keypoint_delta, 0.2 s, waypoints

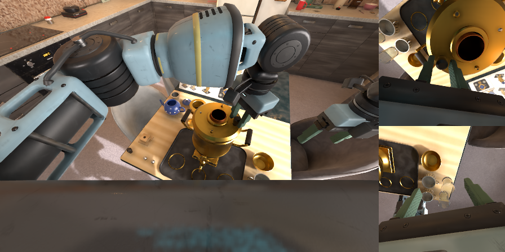R 383 324 186, 1 100 0, 100 -1 0, 88. L 149 305 244, -1 100 1, -41 -1 91, 31. Base. Head 0 54. Camera 1376, 0 81 58, 100 0 0

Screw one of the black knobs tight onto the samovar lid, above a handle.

R500500500 L500499500495500504505500496 B500500500
